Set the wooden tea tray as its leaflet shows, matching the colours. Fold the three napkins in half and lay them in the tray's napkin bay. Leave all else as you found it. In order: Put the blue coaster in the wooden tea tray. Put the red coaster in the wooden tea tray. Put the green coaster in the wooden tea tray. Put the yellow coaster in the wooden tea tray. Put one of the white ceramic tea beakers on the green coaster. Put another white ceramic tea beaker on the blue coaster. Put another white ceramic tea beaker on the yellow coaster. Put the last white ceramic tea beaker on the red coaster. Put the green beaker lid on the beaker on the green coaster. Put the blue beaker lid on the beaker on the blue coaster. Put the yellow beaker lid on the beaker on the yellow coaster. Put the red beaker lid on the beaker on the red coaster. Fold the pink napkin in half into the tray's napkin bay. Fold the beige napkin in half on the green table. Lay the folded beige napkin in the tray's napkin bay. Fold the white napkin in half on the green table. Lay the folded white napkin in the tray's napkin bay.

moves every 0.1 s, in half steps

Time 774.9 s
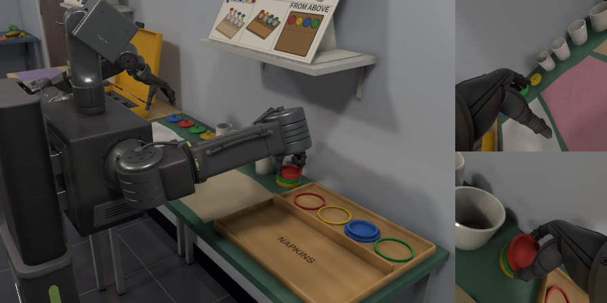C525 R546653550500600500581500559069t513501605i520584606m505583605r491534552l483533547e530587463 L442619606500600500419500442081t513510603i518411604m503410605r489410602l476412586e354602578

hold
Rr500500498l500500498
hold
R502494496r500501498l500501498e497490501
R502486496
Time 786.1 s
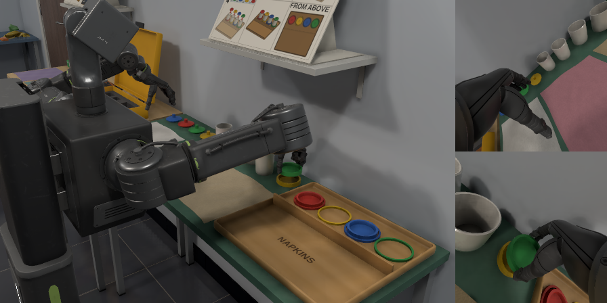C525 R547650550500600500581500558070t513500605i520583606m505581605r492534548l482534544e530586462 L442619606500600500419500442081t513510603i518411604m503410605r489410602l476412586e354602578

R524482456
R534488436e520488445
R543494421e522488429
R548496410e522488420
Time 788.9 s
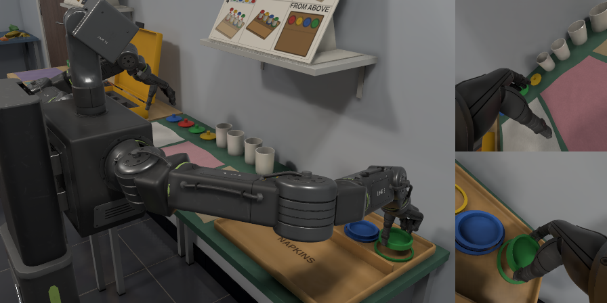C525 R597652462499600500581500558069t513500605i520583606m505581605r491535547l482535543e529591394 L442618606500600500419500442081t513510603i518411604m503410605r489410602l476412586e354602578

hold
hold
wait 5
R497498501
hold
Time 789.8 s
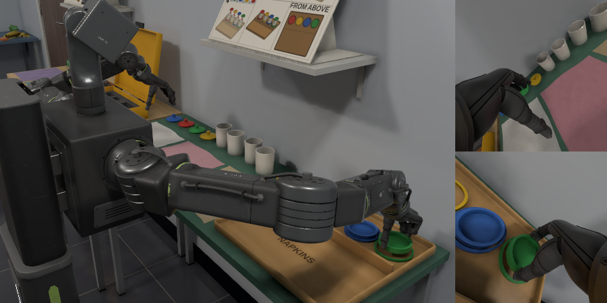C525 R597654462500600500581500558069t513500605i520583606m505581605r491535547l482535543e529592395 L442618606500600500419500442081t513510603i518411604m503410605r489410602l476412586e354602578

hold
hold
hold
R499504497t499511500i499497500m501492500r500501500
R499508497
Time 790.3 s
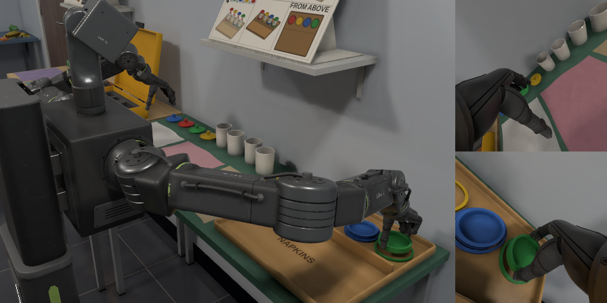C525 R597654462500600500581500558069t513500605i520583606m505581605r491535547l482535543e529592395 L442618606500600500419500442081t513510603i518411604m503410605r489410602l476412586e354602578

R499512497e502496505
R499514497501500498500
R500514496
R498512495501498498500
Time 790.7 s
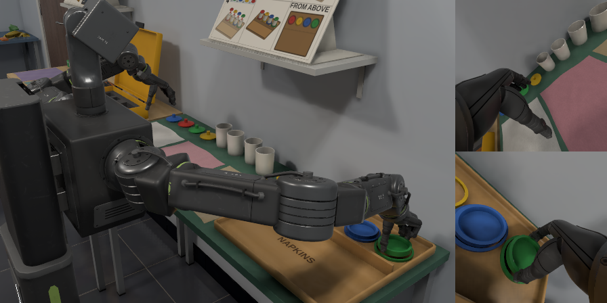C525 R597657462500600500581500558069t512499604i519581607m506580605r491536547l482535543e529592395 L442618606500600500419500442081t513510603i518411604m503410605r489410602l476412586e354602578

R497510497t501513501i499500500m500494500
hold
hold
hold
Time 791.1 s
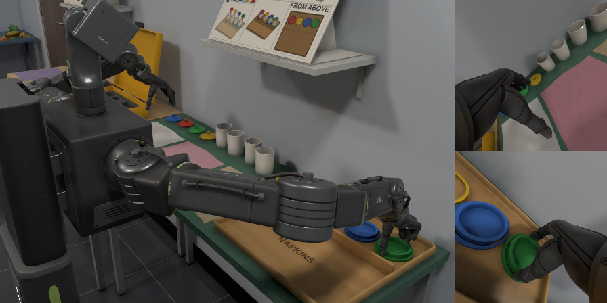C525 R597658461501600500581499559069t513499605i519582606m505581605r491536547l482535543e529592395 L442618606500600500419500442081t513510603i518411604m503410605r489410602l476412586e354602578

Rt501509501m500495500
Rt500503500m500498500
Rt500499500i500501500m500501500
Rt499499500
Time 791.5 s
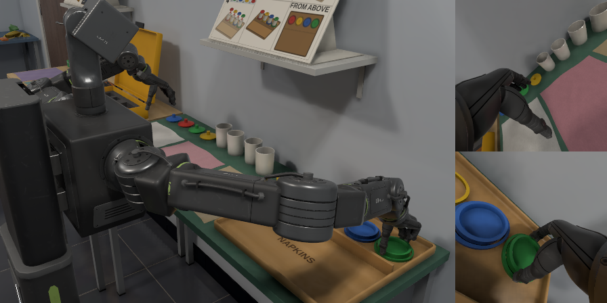C525 R597658461501600500581499559071t513498604i519582606m505581605r491536547l482535543e529592395 L442618606500600500419500442081t513510603i518411604m503410605r489410602l476412586e354602578

Rt500499500i500502499m500502500
Rt500498500m500503500
Rt500493499i500502499m500508500r500499501l500500501
Rt500491498i501505498m500508500r500498503l501498502
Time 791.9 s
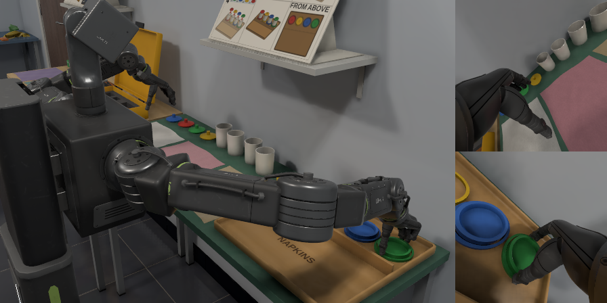C525 R597658461501600500581499559074t513496604i519582606m505584605r491536547l482535543e529592395 L442618606500600500419500442081t513510603i518411604m503410605r489410602l476412586e354602578

Rt500494499i501508498m500505500r500499505l500499503
Rt500498500i501509498r500499504l501498504
Ri501506498l500499505
Ri500502499r500500502
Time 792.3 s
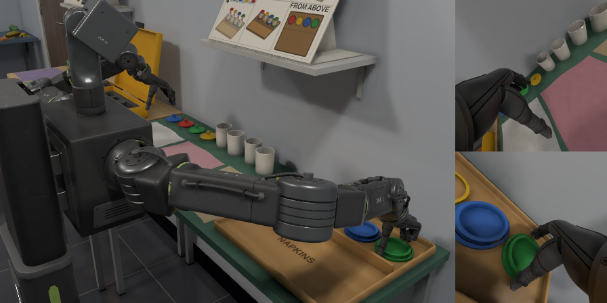C525 R597658461500600500581499559081t513489603i520589604m505590606r492534552l482532547e529592395 L442618606500600500419500442081t513510603i518411604m503410605r489410602l476412586e354602578

Rr500500502
hold
Rr500500502
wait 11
R499488497
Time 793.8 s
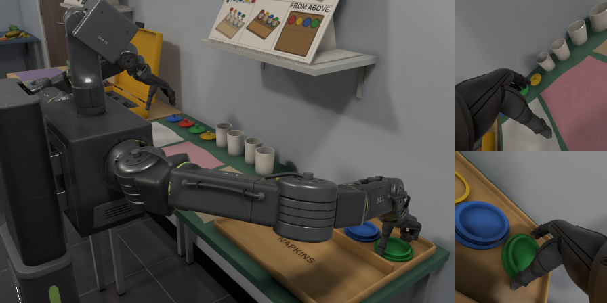C525 R597658461500600500581499559081t513489603i520589604m505590606r492534555l482532550e529592395 L442618606500600500419500442081t513510603i518411604m503410605r489410602l476412586e354602578

R499478497
R498462499
R497450503499502502500
R492448514
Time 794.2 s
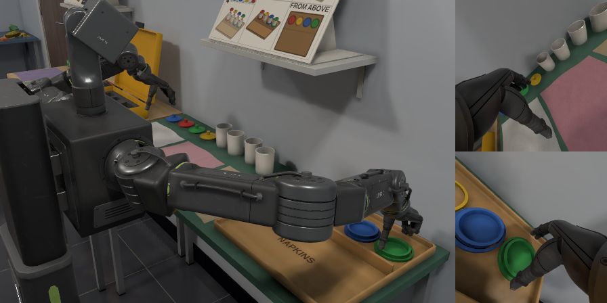C525 R597652461500600500581500559081t513489603i520589604m505590606r492534555l482532550e529591394 L442618606500600500419500442081t513510603i518411604m503410605r489410602l476412586e354602578

R484454526
R470470548
R457484568
R449492587e518480543
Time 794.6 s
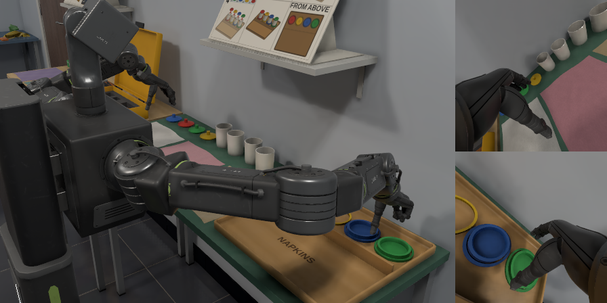C525 R593648468500600500581500558081t513489603i520589604m505590606r492534555l482532550e529589396 L442618606500600500419500442081t513510603i518411604m503410605r489410602l476412586e354602578

R442496597
R441496599
R439498600
R439500600
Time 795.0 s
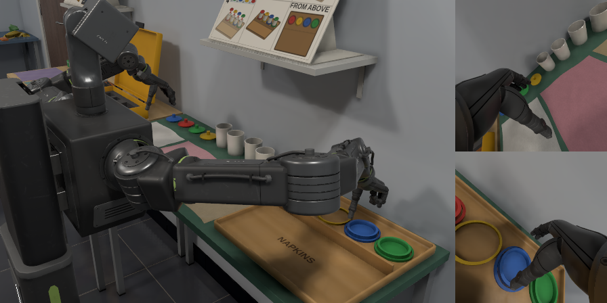C525 R583647485500600500581500558081t513489603i520589604m505590606r492534555l482532550e532586404 L442618606500600500419500442081t513510603i518411604m503410605r489410602l476412586e354602578

R439500600e519484572
R441498601e517482580
R441498601
R441498601
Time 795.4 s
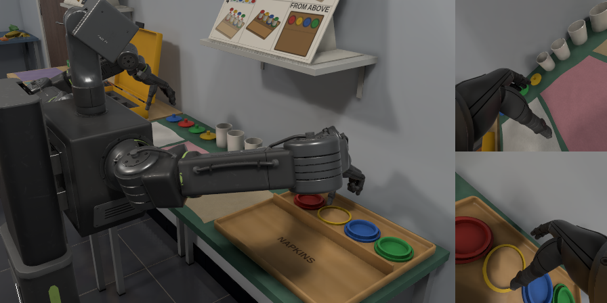C525 R574647502500600500581500558081t513489603i520589604m505590606r492534555l482532550e535584416 L442618606500600500419500442081t513510603i518411604m503410605r489410602l476412586e354602578

R439500600
R439500600
R439500600e500490594
R441498601
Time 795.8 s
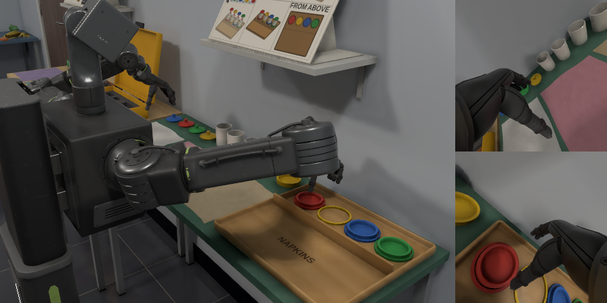C525 R566647516500600500581500558081t513489603i520589604m505590606r492534555l482532550e537583430 L442618606500600500419500442081t513510603i518411604m503410605r489410602l476412586e354602578

R441498599
R441498601
R440498598
R440498598e478506600
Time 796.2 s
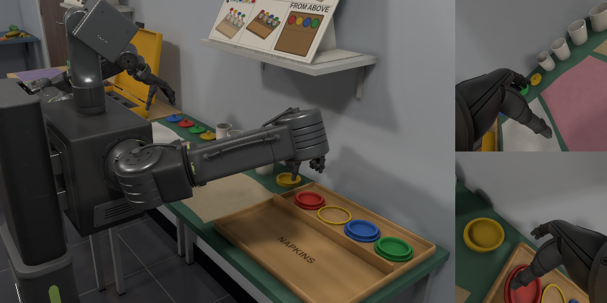C525 R555647535500600499581501558081t513489603i520589604m505590606r492534555l482532550e535582445 L442618606500600500419500442081t513510603i518411604m503410605r489410602l476412586e354602578

R441500594e473504595
R449502582
R459508569
R472520544
